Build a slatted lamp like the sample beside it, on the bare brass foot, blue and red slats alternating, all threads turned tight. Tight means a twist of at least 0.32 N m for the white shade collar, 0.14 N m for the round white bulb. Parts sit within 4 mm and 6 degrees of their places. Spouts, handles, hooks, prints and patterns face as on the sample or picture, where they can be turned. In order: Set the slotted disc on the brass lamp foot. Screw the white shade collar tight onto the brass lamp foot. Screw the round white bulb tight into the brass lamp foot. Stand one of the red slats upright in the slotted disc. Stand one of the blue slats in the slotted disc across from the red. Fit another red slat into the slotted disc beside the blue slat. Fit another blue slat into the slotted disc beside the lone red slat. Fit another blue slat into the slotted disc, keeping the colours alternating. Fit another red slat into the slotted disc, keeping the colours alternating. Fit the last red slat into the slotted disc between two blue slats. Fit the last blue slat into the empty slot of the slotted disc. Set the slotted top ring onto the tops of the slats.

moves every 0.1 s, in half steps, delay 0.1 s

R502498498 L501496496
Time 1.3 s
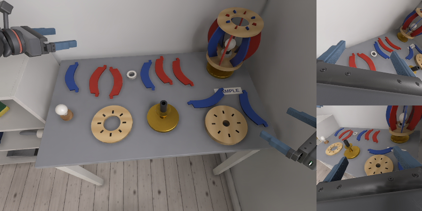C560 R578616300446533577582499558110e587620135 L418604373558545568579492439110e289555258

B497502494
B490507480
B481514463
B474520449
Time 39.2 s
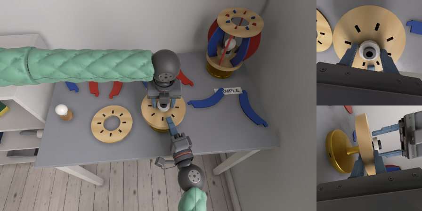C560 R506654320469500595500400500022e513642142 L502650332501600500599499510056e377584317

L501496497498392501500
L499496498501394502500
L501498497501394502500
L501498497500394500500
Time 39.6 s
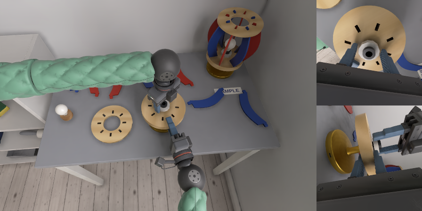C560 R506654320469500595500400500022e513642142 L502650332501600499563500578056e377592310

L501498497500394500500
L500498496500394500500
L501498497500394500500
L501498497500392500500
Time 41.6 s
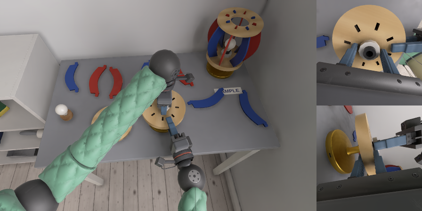C560 R506654320469500595500400500022e513642143 L502651332501600499511499401056e417635247

hold
L500496500
L500498500500500500500
hold
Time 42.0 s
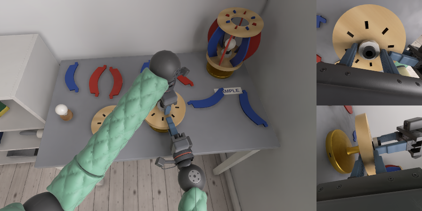C560 R506654320469500595500400500022e513642143 L502650332500600500538500407056e423635241

L499496498500500500496
R499500498
hold
L499498498500500500496
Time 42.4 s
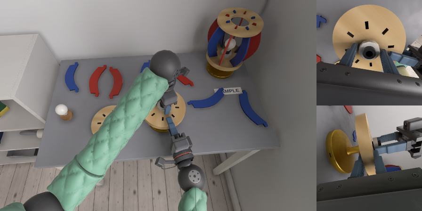C560 R506654320469500595500400500022e513642143 L502650332500600500538500408054e423635241

L500498500500500500496
L500496500500500500496
L499496498500502500496
hold
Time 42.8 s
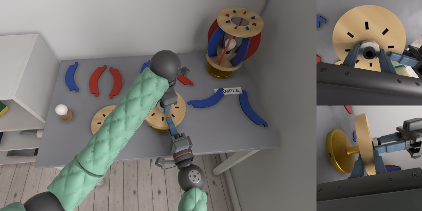C560 R506654320469500595500400500022e513642143 L502651332500600500538500408047e423635242

L499496498500508500496
L499496498502542499500e467496538
L499496498502582499500
L497496499502602499500
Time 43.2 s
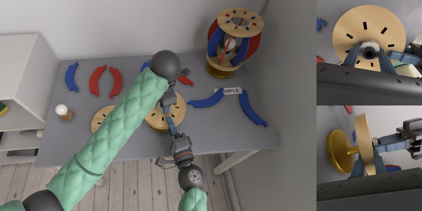C560 R506654320469500595500400500022e513642143 L502651332500600500525500403046e420635244

L497496499502606499500e429478583
L499496498502606499500
L499496498502608499500
L499496498502608499500
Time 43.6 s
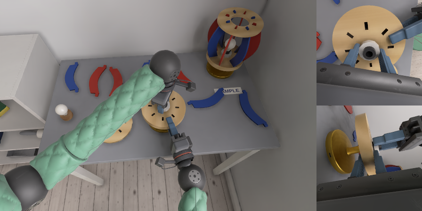C560 R506654320469500595500400500022e513642142 L502651332501600500452500412046e405631260

L499496498502608499500e444458582
L499496498502610499500
L499496498502610499500
L499496498504608498500
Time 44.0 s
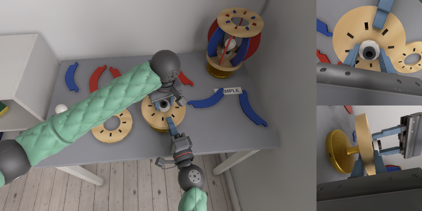C560 R506654320469500595500400500022e513641142 L502651332501600499404500472046e392624276

L499496498502608499500
L499496498501610497500
L499496498501608497500
L499496498502610499500
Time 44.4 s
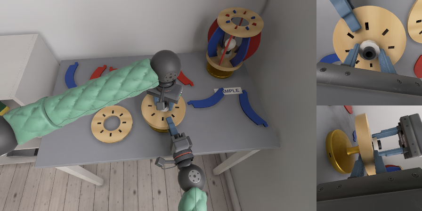C560 R506654320469500595500400500022e513642142 L502651332501600499412501548046e385614289

L499496498502608499500
L499496498502608499500
L499496498502608499500
L499496498502610499500
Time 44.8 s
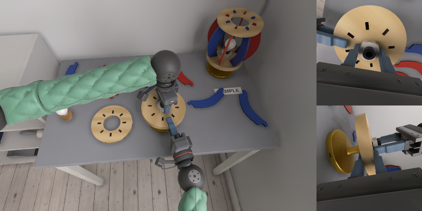C560 R506654320469500595500400500022e513642142 L502651332501600499471501596046e380604300

L499496498502606499500
L499496498502610499500
L499496498502606499500
L499496498502608499500
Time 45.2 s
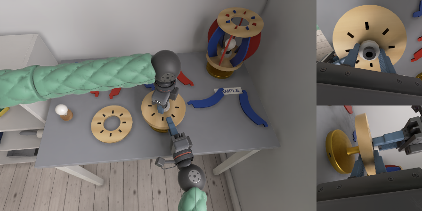C560 R506654320469500595500400500022e513642142 L502651332500600499548500588046e378594309

L499496498502608499500
L499496498502608499500
L499496498502610499500
L499496498502606499500
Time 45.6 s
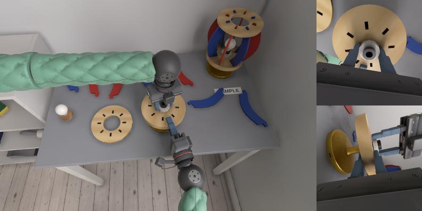C560 R506654320469500595500400500022e513642142 L502651332500600499596500527046e377585316

L500496500502608499500
L500496500501610497500
L500496500501606497500
L500496500501608497500
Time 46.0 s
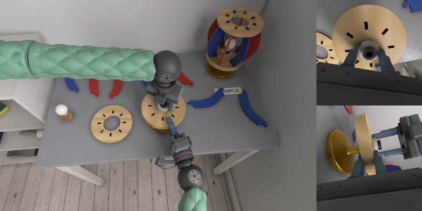C560 R506654320469500595500400500022e513642142 L502651332499600499587500451046e378577321

L500496500501602497500
L499496498501566497500
hold
hold
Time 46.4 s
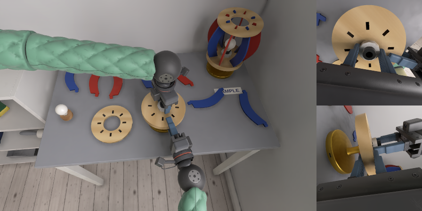C560 R506654320469500595500400500022e513642142 L502651332500600500540500408046e378571325

hold
L499494498500500500510
hold
hold
hold
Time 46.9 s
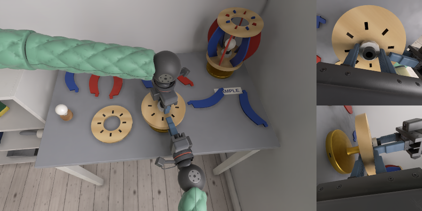C560 R506654320469500595500400500022e513642142 L502651332500600500538500408052e378571325

L504496498500478500500
L504498498500436500500
L503498496500404500500
L500498496500396500500
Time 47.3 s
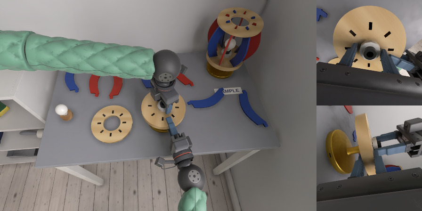C560 R506654320469500595500400500022e512642142 L502651333500600500557500418056e378573324

L501498497500392500500
L499498498500394500500
L498498496500394500500
L500498496500394500500
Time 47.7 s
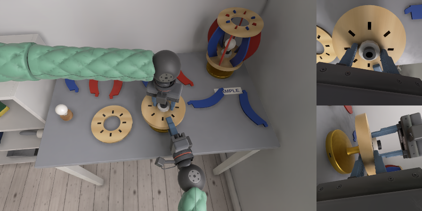C560 R506654320469500595500400500022e513642142 L502651332501600500598499481056e377581319

L501498497500396500500
L501496497500394500500
L501498497498394501500
L501498497498392501500
